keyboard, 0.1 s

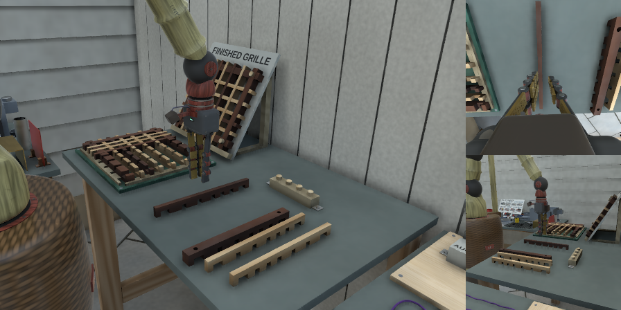R -73 441 932, 0 100 0, 62 0 -78, 24. Base. Camera 1386, 1 39 92, 100 -2 0

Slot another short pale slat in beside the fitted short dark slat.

> d15 r1 s19
